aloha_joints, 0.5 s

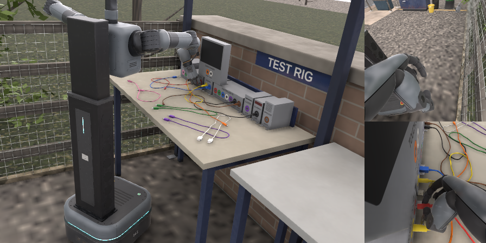R joints 84 31 -100 49 -98 84 6, 666 -190 879, 52 -12 -84, -68 -66 -32, 0, tips 14 35 107, 25 55 109, 6 45 64, -14 42 57. L joints 86 110 -107 120 -86 102 44, 281 439 991, 5 47 -88, 97 18 15, 18, tips 17 -22 108, 26 -71 109, 6 -44 74, -13 -41 66. Torso joints 677. Base. Camera -1252 -1207 1568, 79 46 -41, 53 -85 7
[1.507, 1.926, -1.864, 2.092, -1.504, 1.781, 0.767, 0.19, 0.017, -0.022, 0.108, 0.026, -0.071, 0.109, 0.006, -0.044, 0.074, -0.013, -0.041, 0.066, 1.459, 0.536, -1.747, 0.849, -1.705, 1.472, 0.099, 0.00, 0.014, 0.035, 0.107, 0.025, 0.055, 0.109, 0.006, 0.045, 0.064, -0.014, 0.042, 0.057, 0.677, 0.000, 0.000, 0.000]

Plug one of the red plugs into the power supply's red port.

[1.507, 1.920, -1.864, 2.087, -1.502, 1.782, 0.768, 0.19, 0.017, -0.022, 0.108, 0.026, -0.071, 0.109, 0.006, -0.044, 0.074, -0.013, -0.041, 0.066, 1.459, 0.522, -1.747, 0.814, -1.712, 1.463, 0.092, 0.00, 0.019, 0.048, 0.101, 0.024, 0.043, 0.101, 0.006, 0.045, 0.064, -0.013, 0.043, 0.057, 0.677, 0.000, 0.000, 0.000]
